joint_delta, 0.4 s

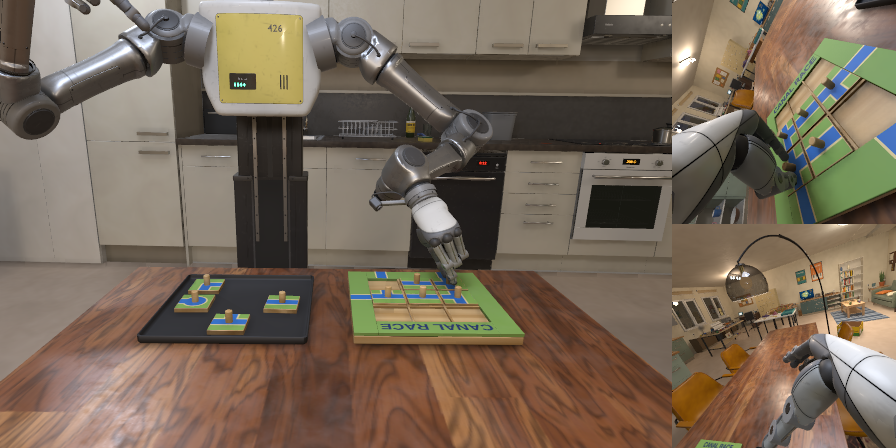R joints 39 44 3 119 -119 80 -112, 594 -149 493, 22 75 -62, 98 -18 13, 104, tips 9 -10 133, 25 112 135, 7 113 135, -11 113 131. L joints 13 55 -49 112 -2 -74 60, 539 397 44, 1 38 -92, -100 -8 -5, 10, tips 15 -32 134, 16 -68 135, 7 -48 72, -11 -45 65. Torso joints 794. Camera 1333 139 351, -97 5 -25, 5 100 1

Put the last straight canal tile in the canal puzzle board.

L507520501538517504471501t500500500i500498500m499501508r500501506
